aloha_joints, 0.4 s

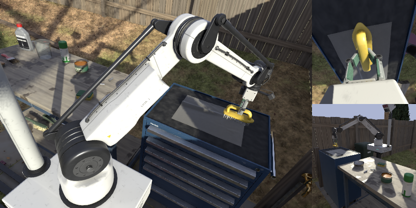R joints 32 48 116 0 89 -122, 716 -427 1082, 1 -1 -100, -100 0 -1, 17. Torso joints 441. Base. Camera -201 -306 1669, 73 30 -61, 45 -89 11
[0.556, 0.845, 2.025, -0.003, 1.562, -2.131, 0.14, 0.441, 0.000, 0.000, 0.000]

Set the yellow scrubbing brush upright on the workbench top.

[0.434, 0.692, 2.161, 0.000, 1.569, -2.009, 0.00, 0.441, 0.000, 0.000, 0.000]
